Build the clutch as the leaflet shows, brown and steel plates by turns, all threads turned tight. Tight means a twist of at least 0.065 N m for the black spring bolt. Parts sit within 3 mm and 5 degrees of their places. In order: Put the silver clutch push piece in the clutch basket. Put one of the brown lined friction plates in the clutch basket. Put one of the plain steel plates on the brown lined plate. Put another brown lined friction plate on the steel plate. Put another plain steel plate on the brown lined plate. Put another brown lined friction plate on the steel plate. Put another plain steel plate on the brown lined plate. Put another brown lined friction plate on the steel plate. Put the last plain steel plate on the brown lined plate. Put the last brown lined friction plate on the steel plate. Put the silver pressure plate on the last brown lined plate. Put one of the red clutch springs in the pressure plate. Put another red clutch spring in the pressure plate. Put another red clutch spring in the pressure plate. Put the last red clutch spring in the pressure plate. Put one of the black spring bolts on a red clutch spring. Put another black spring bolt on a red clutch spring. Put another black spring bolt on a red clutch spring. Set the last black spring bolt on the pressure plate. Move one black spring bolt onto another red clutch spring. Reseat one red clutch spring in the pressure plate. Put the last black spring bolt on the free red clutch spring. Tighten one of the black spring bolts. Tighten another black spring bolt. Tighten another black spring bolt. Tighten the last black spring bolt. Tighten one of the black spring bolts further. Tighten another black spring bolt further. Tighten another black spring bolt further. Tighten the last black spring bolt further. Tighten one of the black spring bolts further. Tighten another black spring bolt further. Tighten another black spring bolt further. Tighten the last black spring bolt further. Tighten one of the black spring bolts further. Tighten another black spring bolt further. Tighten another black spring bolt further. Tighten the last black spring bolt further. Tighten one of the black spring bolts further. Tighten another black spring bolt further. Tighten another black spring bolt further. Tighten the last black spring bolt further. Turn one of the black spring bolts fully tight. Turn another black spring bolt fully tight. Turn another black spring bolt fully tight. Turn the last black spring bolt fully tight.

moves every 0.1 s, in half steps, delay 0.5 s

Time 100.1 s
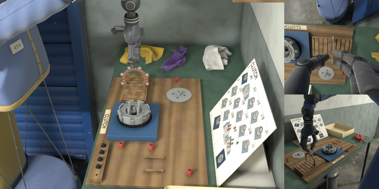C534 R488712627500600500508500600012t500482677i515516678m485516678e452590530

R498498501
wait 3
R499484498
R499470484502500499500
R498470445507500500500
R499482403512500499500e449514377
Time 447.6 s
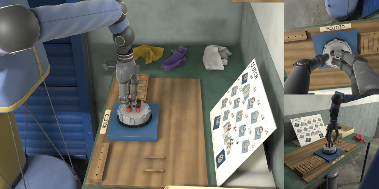C534 R485718563500600501508499600013t500482677i515517678m485517678e422601479

R512496506500402500500e505488514
R512496504500402500500e505488514
R512498504499402498500e505488514
R511498505499402498500e503486515
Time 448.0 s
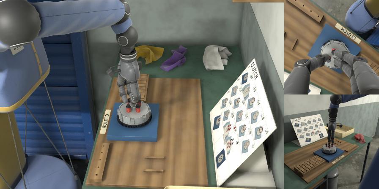C534 R488718563500600501442499581013t500481677i515517678m485517678e423598482

R509496506499402498500e504486517
R509496506499400498500e503486515
R506496505500400500500e501484516
R505498504500398500500e499484516
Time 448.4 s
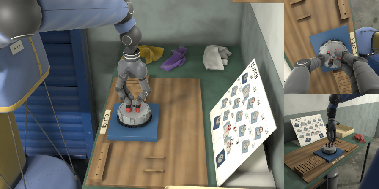C534 R490717563499600501403499524013t500481677i515517678m485517678e424595485

R503496505499398498500
R501498504499398498500
R499498506500398500500e498482514
R497502502498400501500
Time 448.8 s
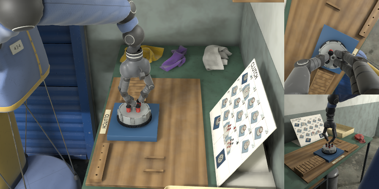C534 R493718564500600500411500455013t500481677i515517678m485517678e424590489

R497506502499398498500
R494510502499398498500e500488510
R496512501500398500500t500505500i500495500m500496500e499486513
R496510501498400501500e500486514
